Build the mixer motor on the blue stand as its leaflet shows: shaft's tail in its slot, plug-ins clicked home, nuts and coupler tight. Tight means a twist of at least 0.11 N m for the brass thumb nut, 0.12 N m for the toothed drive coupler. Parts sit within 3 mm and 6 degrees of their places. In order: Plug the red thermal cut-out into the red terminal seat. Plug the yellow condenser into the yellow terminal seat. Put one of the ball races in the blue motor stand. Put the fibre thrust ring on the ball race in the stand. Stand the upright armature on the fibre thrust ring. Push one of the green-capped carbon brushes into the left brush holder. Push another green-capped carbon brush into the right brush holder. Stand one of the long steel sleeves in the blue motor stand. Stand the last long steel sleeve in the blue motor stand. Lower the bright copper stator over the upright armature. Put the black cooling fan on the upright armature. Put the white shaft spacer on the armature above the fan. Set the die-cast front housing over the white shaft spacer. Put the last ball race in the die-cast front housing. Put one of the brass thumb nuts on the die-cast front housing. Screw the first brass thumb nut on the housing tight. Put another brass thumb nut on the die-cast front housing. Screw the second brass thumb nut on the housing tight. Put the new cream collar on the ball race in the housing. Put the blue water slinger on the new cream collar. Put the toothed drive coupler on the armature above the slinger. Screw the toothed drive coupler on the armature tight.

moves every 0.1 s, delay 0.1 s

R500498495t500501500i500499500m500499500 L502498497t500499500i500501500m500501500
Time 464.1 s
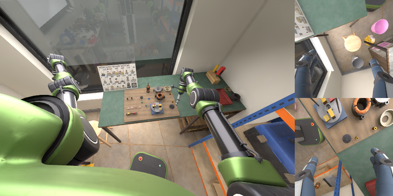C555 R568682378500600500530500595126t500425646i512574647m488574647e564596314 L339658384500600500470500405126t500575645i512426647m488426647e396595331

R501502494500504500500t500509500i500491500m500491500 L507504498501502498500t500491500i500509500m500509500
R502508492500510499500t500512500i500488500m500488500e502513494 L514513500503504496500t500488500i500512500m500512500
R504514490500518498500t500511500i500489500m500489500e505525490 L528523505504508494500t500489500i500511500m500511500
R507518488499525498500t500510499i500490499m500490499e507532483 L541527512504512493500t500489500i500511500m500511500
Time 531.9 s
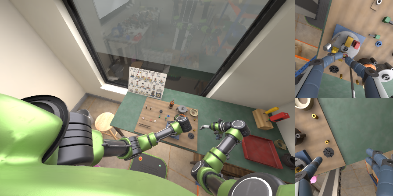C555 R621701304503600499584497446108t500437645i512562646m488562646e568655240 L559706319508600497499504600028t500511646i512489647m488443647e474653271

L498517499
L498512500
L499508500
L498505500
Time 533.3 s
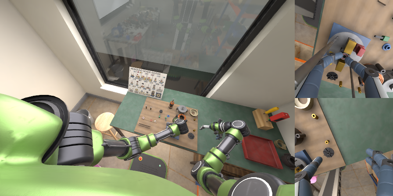C555 R621701304503600499584497446108t500437645i512562646m488562646e568655240 L558716319508600496500504600028t500511646i512489647m488443647e474653271

L499504500
hold
hold
hold
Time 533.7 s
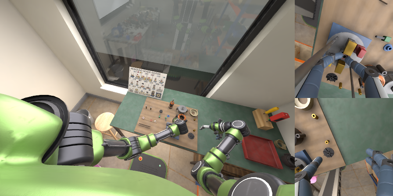C555 R621701304503600499584497446108t500437645i512562646m488562646e568655240 L558718319508600496500504600028t500511646i512489647m488443647e474653271

Lt500504500i500497500
Lt500503499
Lt500503499
Lt500504500i500497500
Lt500502501i500497500
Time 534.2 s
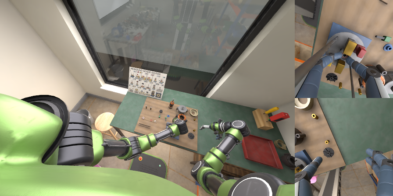C555 R621701304503600499584497446108t500437645i512562646m488562646e568655240 L558718319508600496500504600032t500514645i512487647m488443647e474653271

hold
hold
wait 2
L499495499
L499490499
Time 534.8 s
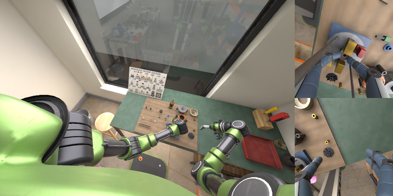C555 R621701304503600499584497446108t500437645i512562646m488562646e568655240 L558718319508600496500504600035t500516646i512484647m488443647e474653271

L498482499
L498475499
L498463501
L498452503
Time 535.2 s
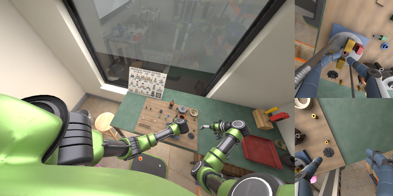C555 R621701304503600499584497446108t500437645i512562646m488562646e568655240 L558713319508600497500503600035t500516646i512484647m488443647e473653271

L496442510500501500500
L494438517
L489440528500501500500
L483448537500501500500
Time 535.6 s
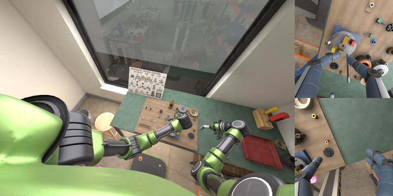C555 R621701304503600499584497446108t500437645i512562646m488562646e568655240 L557695322509600497501503600035t500516646i512484647m488443647e474653273

L472465545500501500500
L463483549500501500500
L454504545500501500500
L448520537
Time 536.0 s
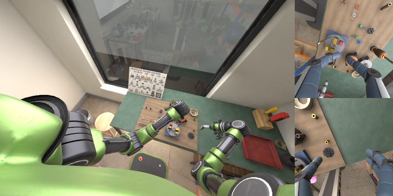C555 R621701304503600499584497446108t500437645i512562646m488562646e568655240 L550681337509600496502504600035t500516646i512484647m488443647e474652278

L445531526501501500500
L444538516
L445542506501502500500
L447544500
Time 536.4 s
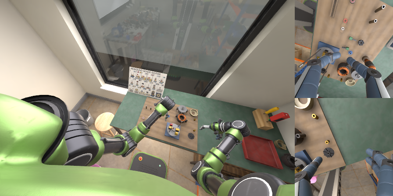C555 R621701304503600499584497446108t500437645i512562646m488562646e568655240 L532690348509600496503504600035t500516646i512484647m488443647e464655276

L451544494
L456541491
L465535490
L475527491500501500500
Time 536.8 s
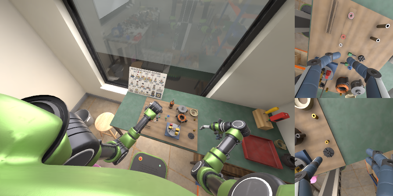C555 R621701304503600499584497446108t500437645i512562646m488562646e568655240 L515705347509600496504503600035t500516646i512484647m488443647e453657267

L486517494
hold
hold
hold
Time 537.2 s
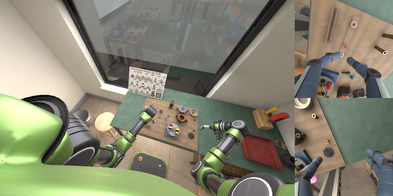C555 R621701304503600499584497446108t500437645i512562646m488562646e568655240 L509712345509600496505503600035t500516646i512484647m488443647e449657262

hold
R499501499 L499502499
R499508499e500509500 L499508499e501509501
R499517499e500518500 L499517499e501518501
R499525499e500525500 L499525499e501525501
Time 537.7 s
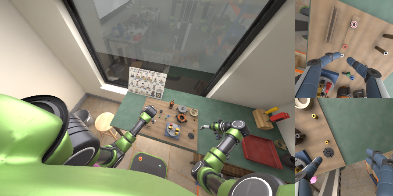C555 R621701304503600499584497446108t500437645i512562646m488562646e568655240 L509713345509600496505503600035t500516646i512484647m488443647e449657262

R499527499e500526500 L500527500e501526501
R499524499e500526500 L500525499e501526501
R499517499e500521501 L500517499e500521501
L499508499
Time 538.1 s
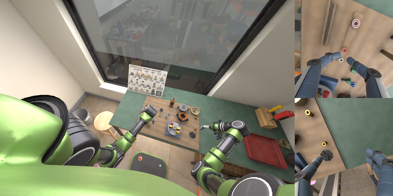C555 R621701304503600499584497446108t500437645i512562646m488562646e568655240 L509713345509600496505504600035t500516646i512484647m488443647e449657262

hold
hold
hold
L499506499
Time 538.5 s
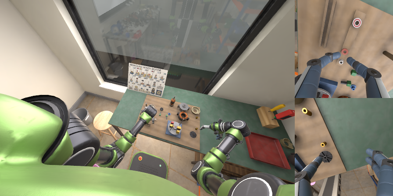C555 R621700304503600499584497446108t500437645i512562646m488562646e568655240 L509712345509600496505503600035t500516646i512484647m488443647e449657262

L499511500
L499514500
L499513500
L499510499
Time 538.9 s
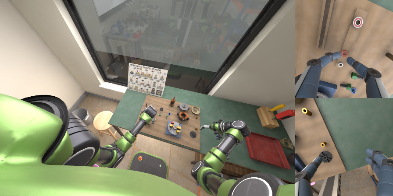C555 R621701304503600499584497446108t500437645i512562646m488562646e568655240 L509716345509600496505504600035t500516646i512484647m488443647e449657262

L500507499
L500505499
L499504499500499500500
hold
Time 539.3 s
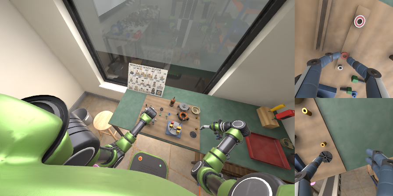C555 R621700304503600499584497446108t500437645i512562646m488562646e568655240 L509719345508600496505504600035t500516646i512484647m488443647e449657263

hold
hold
Lt500495500i500503501
Li500504500
Lt500495500i500504500
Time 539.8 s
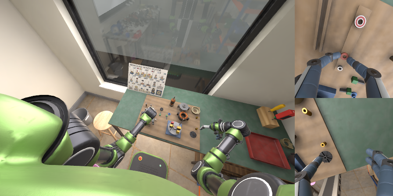C555 R621701304503600499584497446108t500437645i512562646m488562646e568655240 L509719345508600496504504600034t500515646i512484647m488443647e449657263

Lt500495499i500505499
Lt500493498i500506498
Lt500491497
Li500505498
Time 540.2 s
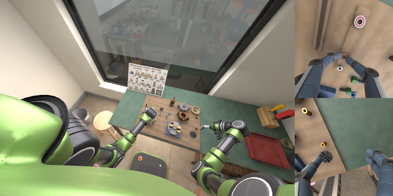C555 R621701304503600499584497446108t500437645i512562646m488562646e568655240 L509719345508600496504503600030t500513647i512488647m488443647e449657263

Lt500494497
Lt500497498
Lt500499498
Lt500501499
Lt500502500
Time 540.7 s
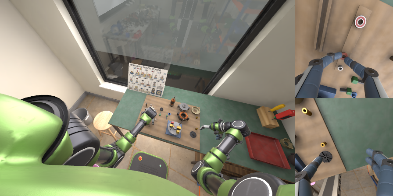C555 R621701304503600499584497446108t500437645i512562646m488562646e568655240 L509719345508600496504504600027t500509645i512488647m488443647e449657263

Lt500503501
hold
L500498500
L500494500t500498501
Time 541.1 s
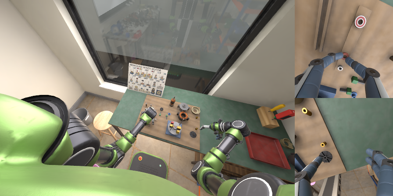C555 R621701304503600499584497446108t500437645i512562646m488562646e568655240 L509719345508600496504504600028t500512645i512490646m488443647e449657263

L504487502t500497501
L512477505
L524468508t500495499
L536461509500499500500t500495498
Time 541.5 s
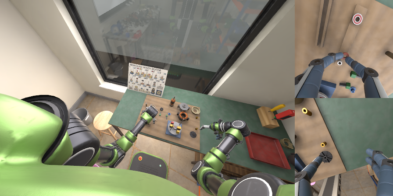C555 R621700304503600499584497446108t500437645i512562646m488562646e568655240 L512714346509600496504504600028t500512647i512490646m488443647e450657264

L546457507
L551455504500499500500
L552456497500499500500
L552457490500499500500
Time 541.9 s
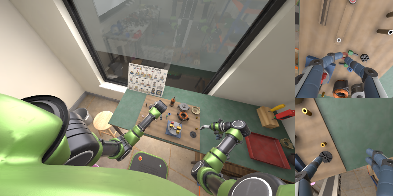C555 R621701304503600499584497446108t500437645i512562646m488562646e568655240 L527700348508600496503503600027t500510646i512489647m488443647e459656272

L551460481
L550463472500499500500
L546470463500498500500
L542478453
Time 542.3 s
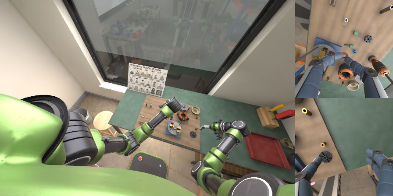C555 R621701304503600499584497446108t500437645i512562646m488562646e568655240 L545686342508600497502503600027t500510646i512489647m488443647e470653278

L534494448
L526512448499499500500
L516528457
L508536471
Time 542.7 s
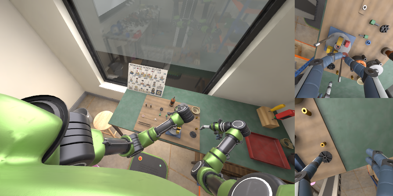C555 R620701304503600499584497446108t500437645i512562646m488562646e568655240 L557685325508600497500503600027t500510646i512489647m488443647e476652275

L503536484500499499500
L500533493
L499527497
L498520499
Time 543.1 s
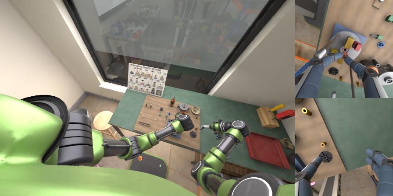C555 R621701304503600499584497446108t500437645i512562646m488562646e568655240 L558698319508600497499503600027t500510646i512489647m488443647e474653272

L499514500
L498510500
L499506500
hold
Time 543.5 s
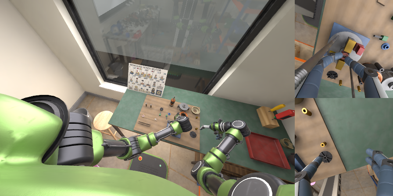C555 R621701304503600499584497446108t500437645i512562646m488562646e568655240 L558703319508600497499503600027t500510646i512489647m488443647e474653271

hold
hold
L498502499
L498504499
L497505499
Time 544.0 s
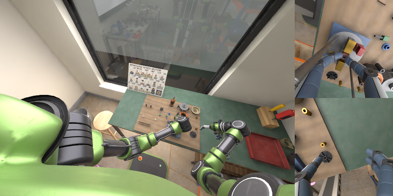C555 R621701304503600499584497446108t500437645i512562646m488562646e568655240 L558704319509600497499503600027t500510646i512489647m488443647e473653271

L498504500
L498503500
L499503500
hold
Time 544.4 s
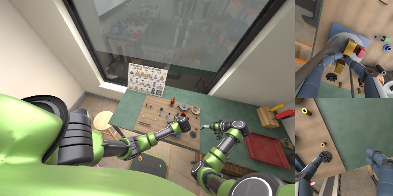C555 R621701304503600499584497446108t500437645i512562646m488562646e568655240 L558705319509600497499503600027t500510646i512489647m488443647e473653271

hold
Lt500501499
Lt500502499
Lt500503499
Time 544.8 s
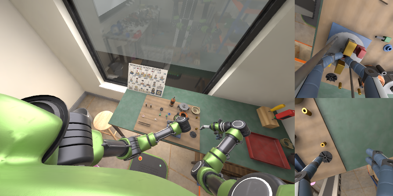C555 R621701304503600499584497446108t500437645i512562646m488562646e568655240 L558706319509600497499503600028t500511646i512489646m488443647e473653271

hold
Lt500504500i500497500
Lt500502501
hold
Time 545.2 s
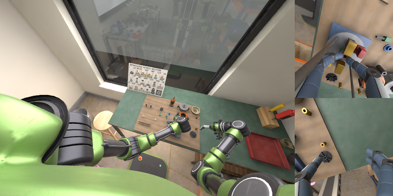C555 R621701304503600499584497446108t500437645i512562646m488562646e568655240 L558706319509600497499503600031t500514645i512489646m488443647e473653271

Lt500502501i500497500
Li500499500
Lt500503501
hold
Lt500499500
Li500499501
hold
Li500499500
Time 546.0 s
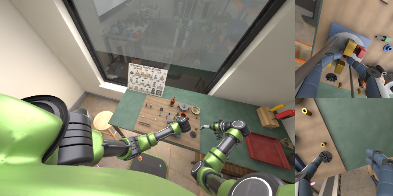C555 R621701304503600499584497446108t500437645i512562646m488562646e568655240 L558706319509600497499503600033t500515646i512486647m488443647e473653271

Li500499500
hold
Lt500498499
L499499499
L499495499t500497498
L499490499t500497498
L499482499t500499499
L499478499t500501501
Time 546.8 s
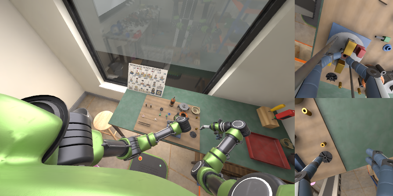C555 R621701304503600499584497446108t500437645i512562646m488562646e568655240 L558705319509600497499503600031t500512644i512485647m488443647e473653271

L499482499
hold
Lt500501501
hold
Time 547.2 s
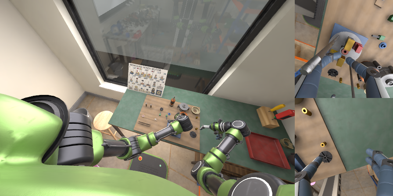C555 R621701304503600499584497446108t500437645i512562646m488562646e568655240 L558699319509600497499503600032t500513645i512485647m488443647e474653271

hold
L498488501500501500500t500520500i500482500m500524500
L499475504500501501500t500523500i500479500m500521500
L500459512
L500451521500501502500
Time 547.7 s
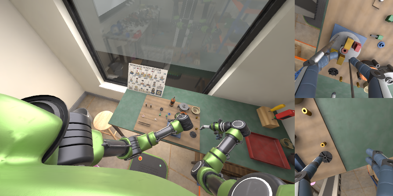C555 R621701304503600499584497446108t500437645i512562646m488562646e568655240 L558696320508600497500503600046t500529646i512473647m488459647e474653272

L500450532
L501453541500501502500
L501460548501501502500
L501466553501501502500
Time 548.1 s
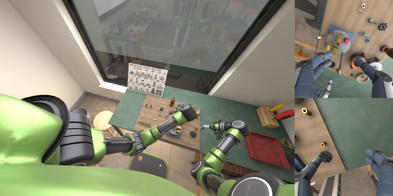C555 R621701304503600499584497446108t500437645i512562646m488562646e568655240 L559679329506600497501503600056t500537646i512464647m488463647e481650277

L501472557501501502500
L502478560501501502500
L502484562501502502500
L502490563
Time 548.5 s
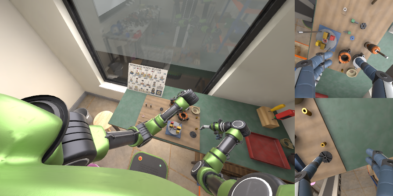C555 R621701304503600499584497446108t500437645i512562646m488562646e568655240 L560669349504600497502503600056t500537646i512464647m488463647e489643288

L501498563501501501500
L501506561501501501500
L501516554501501501500
L501523545501501501500
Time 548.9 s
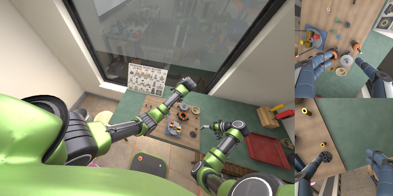C555 R620701304503600499584497446108t500437645i512562646m488562646e568655240 L561668371501600497504503600056t500537646i512464647m488463647e495634301

L500526529
L500524516
L499516505
L499508501
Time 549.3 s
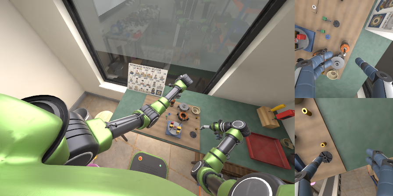C555 R620701304503600499584497446108t500437645i512562646m488562646e568655240 L562676383500600497505503600056t500537646i512464647m488464647e498627308

L498502499501500500500
hold
hold
hold
